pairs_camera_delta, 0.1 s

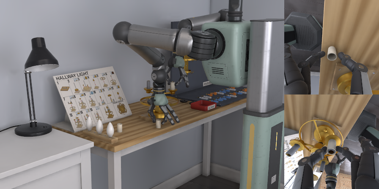R 168 -65 2213, -16 99 6, 94 17 -29, 19, tips 0 -19 144, 23 78 145, 0 17 146, -23 89 140. L 83 133 2060, 0 97 23, -79 -14 60, 34, tips 0 27 145, 23 -102 129, 0 -25 146, -23 -102 129. Base. Camera 630, 0 -97 -23

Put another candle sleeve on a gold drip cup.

R: position x=+0 y=+0 z=+0 grip=-15 thumb thumb_x=+0 thumb_y=+4 thumb_z=-1 index index_x=+0 index_y=+0 index_z=+0 middle middle_x=+0 middle_y=-7 middle_z=-2 ring ring_x=+0 ring_y=+0 ring_z=+0 | L: position x=+0 y=+0 z=+0 grip=-5 thumb thumb_x=+0 thumb_y=-4 thumb_z=+0 index index_x=+0 index_y=+0 index_z=+0 middle middle_x=+0 middle_y=+3 middle_z=+0 ring ring_x=+0 ring_y=+0 ring_z=+0 | base forward=+0 left=+0 turn_left=+0.0
